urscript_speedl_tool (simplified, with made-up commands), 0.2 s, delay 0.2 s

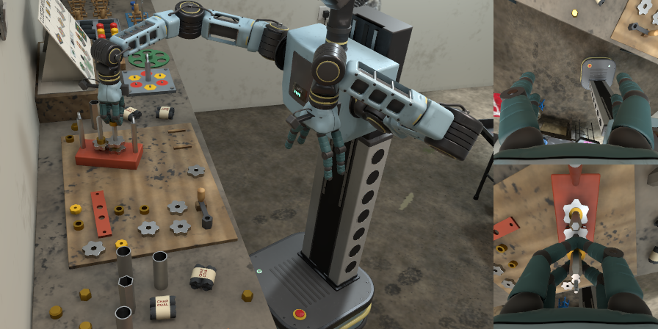R -347 894 1414, 0 100 0, 5 0 100, 0, tips 19 -1 129, 19 5 130, -19 3 130, -19 -3 130. L 190 687 984, 0 100 0, -58 0 81, 112, tips 19 66 131, 19 -66 131, -19 -66 131, -19 66 131. Base. Camera 1051, 4 59 81, 100 -6 0

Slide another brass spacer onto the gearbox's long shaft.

right: speedl(in_tool([0.000, -0.004, 0.022, 0.00, 0.00, 0.00]), a=5)
right: rq_move(255)
right: set_thumb([0.000, -0.016, 0.004])
right: set_index([0.000, 0.015, 0.009])
right: set_middle([0.000, 0.019, 0.012])
right: set_ring([0.000, -0.018, 0.008])
left: speedl(in_tool([0.000, 0.000, 0.000, 0.00, 0.00, 0.00]), a=5)
left: rq_move(0)
left: set_thumb([0.000, 0.000, 0.000])
left: set_index([0.000, 0.000, 0.000])
left: set_middle([0.000, 0.000, 0.000])
left: set_ring([0.000, 0.000, 0.000])
set_base([0.000, 0.000, 0.00])
